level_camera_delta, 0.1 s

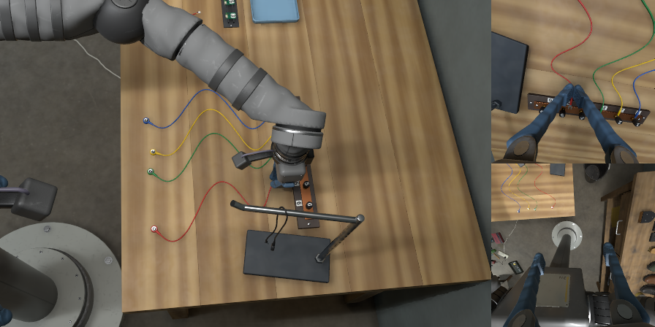R -220 525 115, 0 100 0, 20 0 -98, 124. L 141 993 372, 0 100 0, -10 0 100, 0. Camera 1022, 7 92 38, 100 -7 0

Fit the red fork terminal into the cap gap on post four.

R500500500 L498500520500500500500
